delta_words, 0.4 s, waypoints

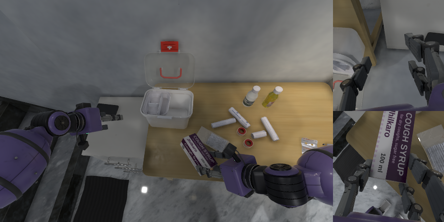R 81 604 98, -52 80 30, 82 37 44, 59. L -297 570 282, 21 87 45, -97 25 -2, 71. Camera 723, -10 88 47, 99 11 0

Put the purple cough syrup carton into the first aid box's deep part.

R left 27 up 60 away 12 tipnear 15 cw 18 tipleft 11 close 5 L right 0
